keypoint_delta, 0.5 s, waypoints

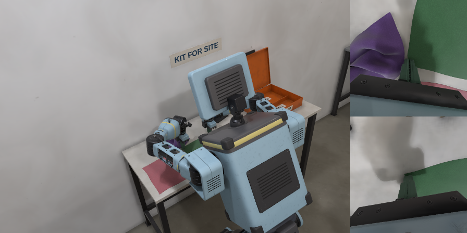R 83 1200 1491, 0 100 -1, 49 0 -87, 0. L -106 1200 1384, -1 100 0, 51 0 -86, 1. Base. Camera 1213, -7 56 82, 99 13 0

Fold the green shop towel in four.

R503503496500500500500500500 L502503496497500503502500495 B500500500
